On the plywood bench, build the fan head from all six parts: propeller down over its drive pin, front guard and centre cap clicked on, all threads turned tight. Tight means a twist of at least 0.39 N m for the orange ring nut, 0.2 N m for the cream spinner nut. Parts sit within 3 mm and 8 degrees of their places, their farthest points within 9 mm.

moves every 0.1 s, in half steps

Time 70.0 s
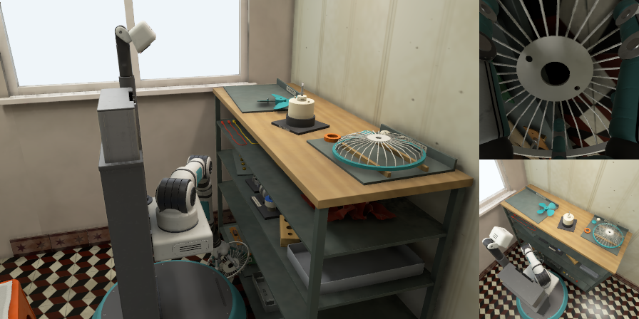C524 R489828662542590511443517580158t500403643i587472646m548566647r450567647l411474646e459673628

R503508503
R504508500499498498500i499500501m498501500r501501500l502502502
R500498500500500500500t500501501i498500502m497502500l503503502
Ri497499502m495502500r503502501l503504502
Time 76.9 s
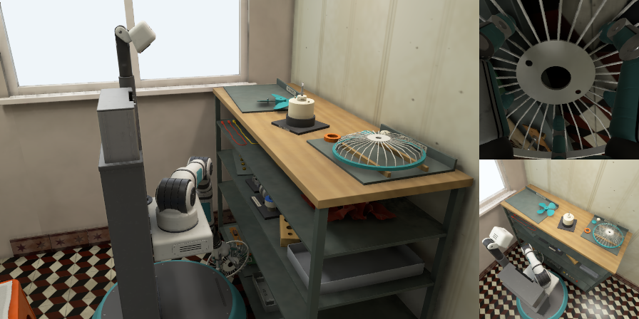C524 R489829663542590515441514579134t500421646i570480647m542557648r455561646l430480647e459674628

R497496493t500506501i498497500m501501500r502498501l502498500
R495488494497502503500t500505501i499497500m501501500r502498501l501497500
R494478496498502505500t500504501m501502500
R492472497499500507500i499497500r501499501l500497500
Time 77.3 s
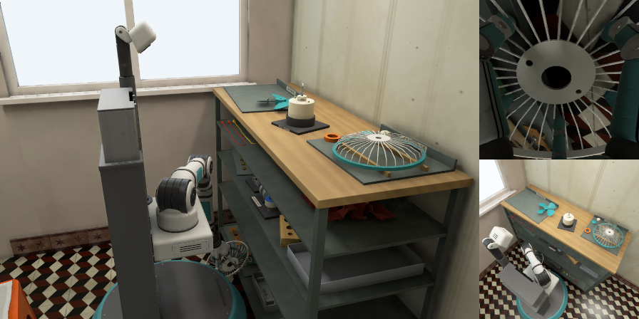C524 R488827662540591513441514580136t500420646i572480647m543558648r456561647l429480647e459672629

R489470496497500508500m501502499
R487468495497500508500i499497500l500497500
R488470497498500510500t500504501
R491476495497500508500i500497500m501503500r500499500
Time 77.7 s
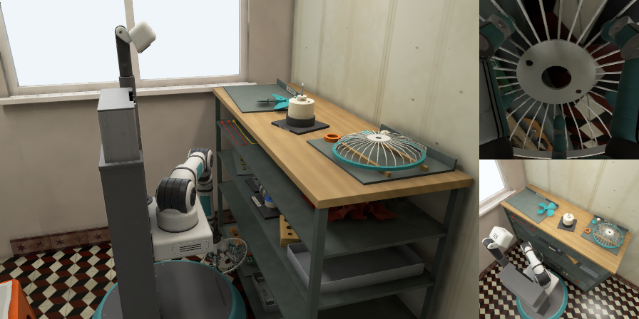C524 R486822661535593512440512579136t500420646i572480647m543558647r456561647l429480647e460664629

R495482498498500505500
Rl499497500
hold
hold
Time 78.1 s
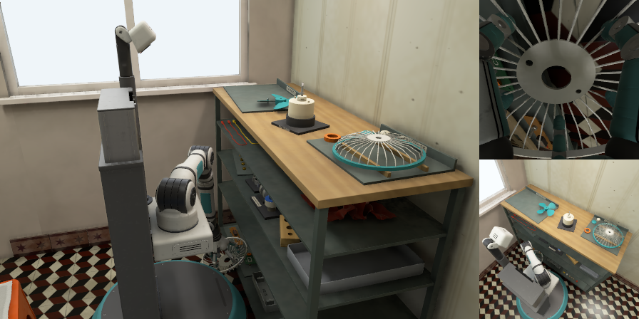C524 R485820661532594511440511579136t500420646i572480647m543559648r456561647l429480648e461662629

R494494501r500500499
R484490503m501503499
R471486509498500505500
R462484513497500508500
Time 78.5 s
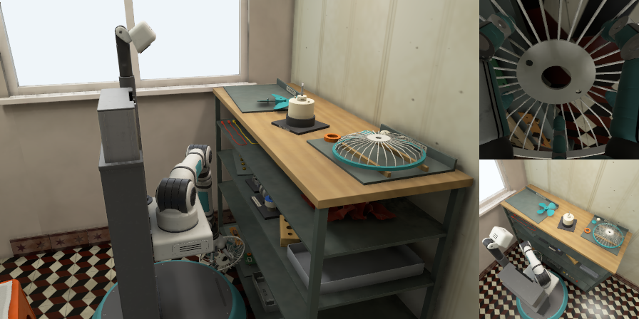C524 R480818663530595510440510579137t500420646i572480647m543559648r456561646l429480648e459661629

R453480517496498511500
R445476519494498511500
R436472523495498513500
R432470525496500515500
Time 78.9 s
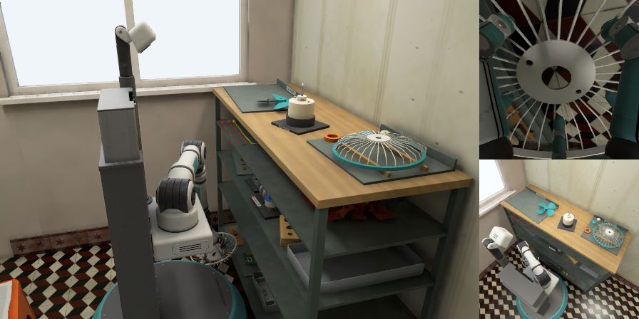C524 R467814667521597507438508578137t500420646i572480647m543559647r455561646l429480648e453657630

R430470525496500515500
R430470525494498516500
R433472522494498516500
R439474521496500515500
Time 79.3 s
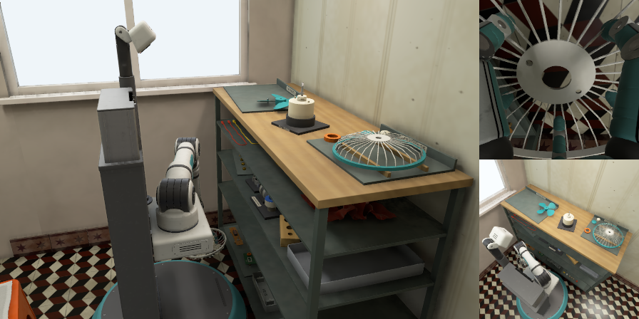C524 R453808673510599504437504578137t500420646i572480647m543559647r455561646l429480648e447653630

R451478518495500513500
R458482515495498513500
R469486510496498511500
R482488508497500508500
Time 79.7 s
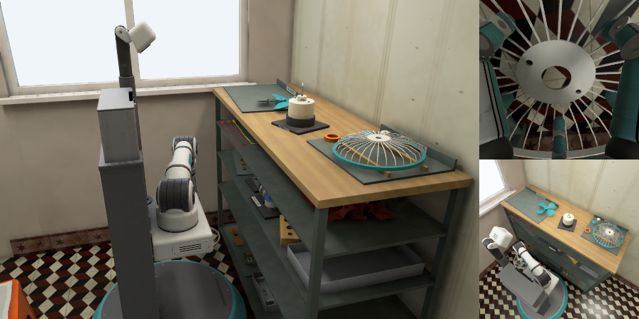C524 R444806676502600500436501577137t500420646i572480647m543559647r455561646l428480648e444652630

R491492504498500505500
hold
hold
R502496499
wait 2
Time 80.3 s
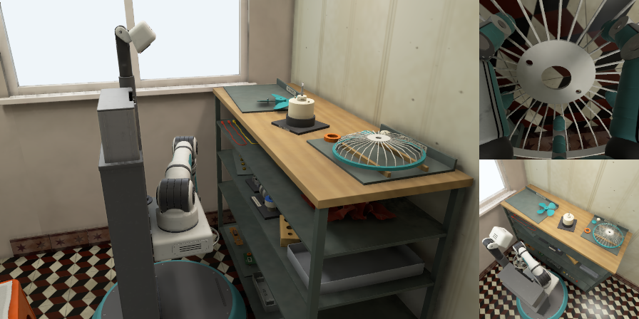C524 R444805676500600500436500577137t500420646i572480647m543559647r455561646l428480648e444652630

R500494500
R500490500e500494500
R500484500
R500478500e500482500
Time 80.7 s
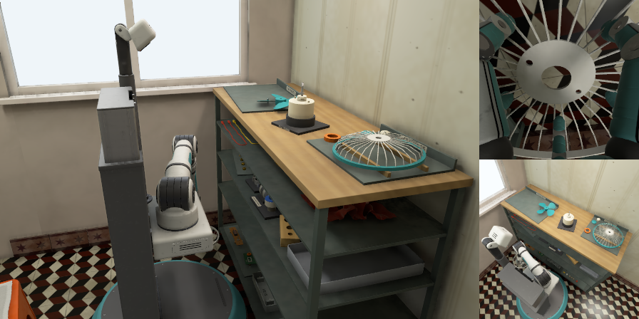C524 R444804676500600500436500577137t500420646i572480647m543559647r455561646l428480648e445650630

R499472498e500476500
R500462500e500468500
R499460498e500464500
R500452500e500458500
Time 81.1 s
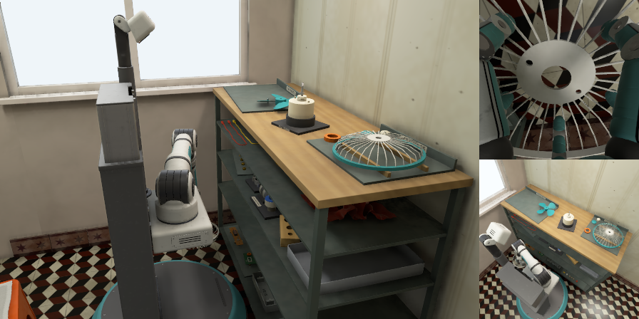C524 R443796676500600500436500577137t500420646i572480647m543559647r455561646l428480648e444643630

R500448500e500454500
R500442500e500448500
R500444500e500450500
R502450499e500456500
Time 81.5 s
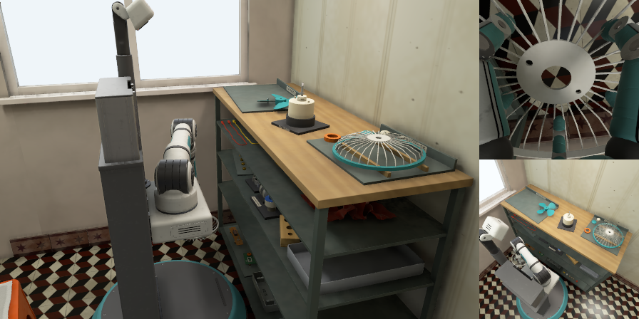C524 R443785676500600500436500577137t500420646i572480647m543559647r455561646l428480648e444632629

R501456497e500460500
R500456500e500462500
R500458500e500464500
R500460500e500466500
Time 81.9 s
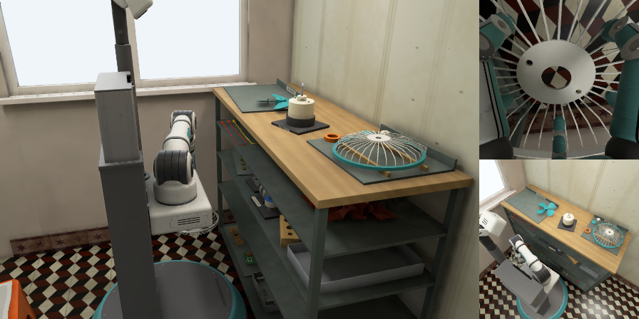C524 R444776676500600500436500577137t500420646i572480647m543559647r455561646l428480648e445623629

R499464498e500468500
R500462500e500468500
R500464500e500468500
R500458500e500462500
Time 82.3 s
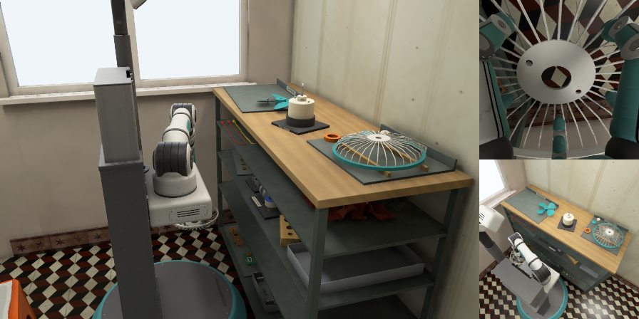C524 R444769676500600500436500577137t500420646i572480647m543559647r455561646l428480648e445616629

R499456498e500460500
R500456500e500462500
R499458498e500462500
R500452500e500458500
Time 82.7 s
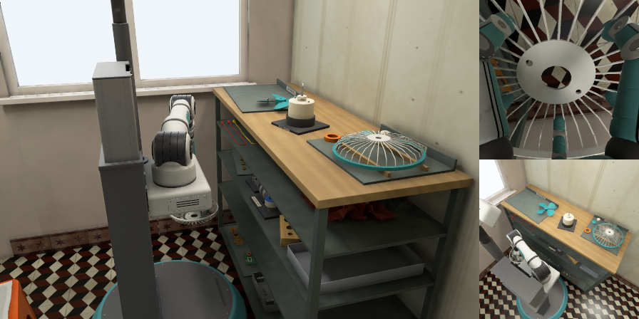C524 R443760676500600500436500577137t500420646i572480647m543559647r455561646l428480648e445607629

R500452500e500458500
R500456500e500460500
R501454497e500460500
R501460497e500466500
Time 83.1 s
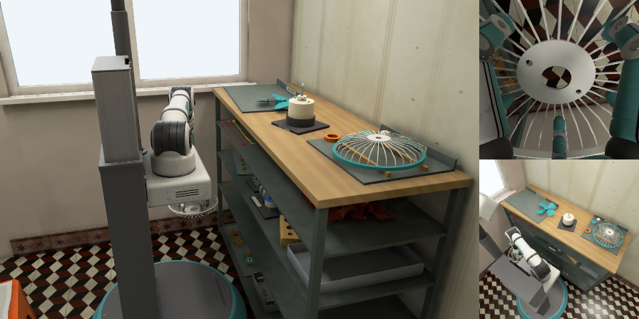C524 R444750676500600500436500577137t500420646i572480647m543559647r455561646l428480648e445598629

R500466500e500470500
R500460500e500464500
R500454500e500460500
R499456498e500462500
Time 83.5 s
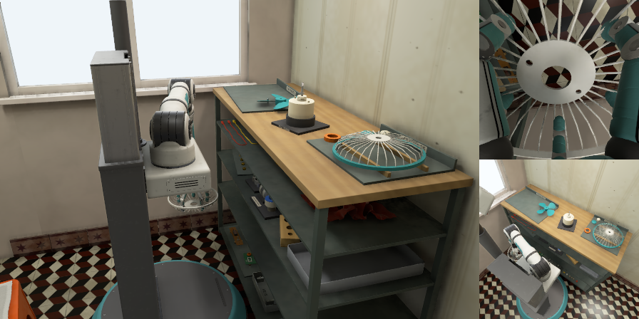C524 R444744676500600500436500577137t500420646i572480647m543559647r455561646l428480648e445590629

R499458498e500464500
R500458500e500464500
R500460500e500464500
R499458498e500462500
